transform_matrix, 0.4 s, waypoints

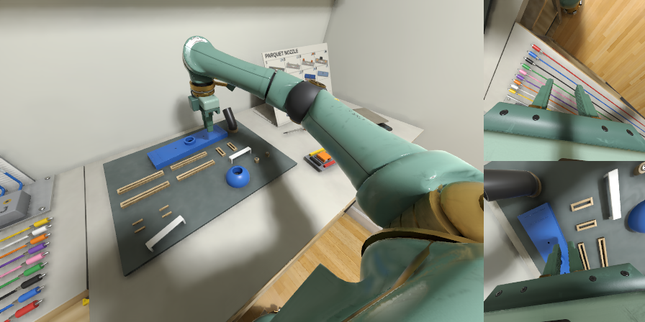R 673 -247 97, 7 -1 -100, -99 9 -7, 15. L 459 354 159, 0 0 -100, -39 92 0, 43. Base. Head -37 44. Camera 213 -49 403, 57 -43 -70, -60 -80 0
right matrix: -0.086 -0.994 0.068 0.673 -0.996 0.085 -0.006 -0.247 0.000 -0.069 -0.998 0.097; gripper: 0.015
left matrix: -0.923 -0.386 0.005 0.459 -0.386 0.923 -0.002 0.354 -0.004 -0.004 -1.000 0.159; gripper: 0.043
base: 0.000 0.000 0.000
head: -0.642 0.771

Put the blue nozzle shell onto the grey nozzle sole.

right matrix: 0.056 -0.995 0.089 0.714 -0.998 -0.057 -0.009 -0.186 0.014 -0.088 -0.996 0.087
left matrix: -0.923 -0.386 0.005 0.459 -0.386 0.923 -0.003 0.354 -0.003 -0.005 -1.000 0.159
head: -0.635 0.771
